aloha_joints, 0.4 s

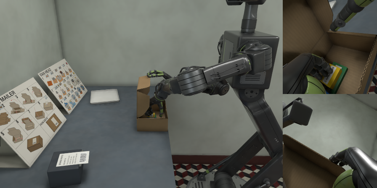R joints -4 16 -30 118 -86 -17 95, 474 -52 203, 90 30 -32, 31 9 95, 96, tips 15 -12 123, 21 99 126, 4 101 127, -12 103 122, -28 105 102. L joints 80 33 -109 104 49 -38 62, 452 26 53, -13 -14 -98, -84 54 4, 50, tips 15 -14 124, 21 -79 125, 4 -80 125, -12 -78 121, -27 -81 109. Torso joints 454. Base. Camera 398 1140 605, 11 -93 -36, -99 -11 -2
[1.400, 0.581, -1.910, 1.809, 0.863, -0.661, 1.076, 0.52, 0.015, -0.014, 0.124, 0.021, -0.079, 0.125, 0.004, -0.080, 0.125, -0.012, -0.078, 0.121, -0.027, -0.081, 0.109, -0.062, 0.286, -0.529, 2.061, -1.508, -0.291, 1.655, 1.00, 0.015, -0.012, 0.123, 0.021, 0.099, 0.126, 0.004, 0.101, 0.127, -0.012, 0.103, 0.122, -0.028, 0.105, 0.102, 0.454, 0.000, 0.000, 0.000]

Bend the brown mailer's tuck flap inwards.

[1.386, 0.561, -1.940, 1.770, 0.924, -0.650, 1.044, 0.59, 0.015, -0.015, 0.124, 0.021, -0.079, 0.126, 0.004, -0.091, 0.129, -0.013, -0.082, 0.121, -0.027, -0.081, 0.109, 0.101, 0.430, -0.674, 2.264, -0.786, -0.624, 1.129, 1.00, 0.015, -0.012, 0.123, 0.020, 0.102, 0.125, 0.004, 0.106, 0.126, -0.012, 0.107, 0.122, -0.028, 0.105, 0.102, 0.454, 0.000, 0.000, 0.000]
